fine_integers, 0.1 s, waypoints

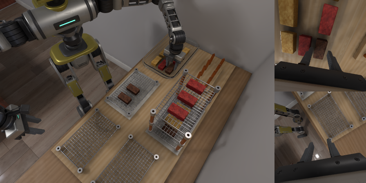R 428 -301 205, 1 34 -94, 100 -4 0, 42. L 403 425 61, 0 0 -100, 95 31 0, 45. Base. Camera 840 -101 828, -44 28 -85, 56 83 -1
42761,-30108,20513,-20712,-19966,-3592,4239,40318,42524,6136,-18514,-25380,73,4456,0,0,0

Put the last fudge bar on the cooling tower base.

42769,-30100,20498,-20582,-20153,-3614,4239,40306,42531,3863,-18511,-25327,39,4456,0,4,-6
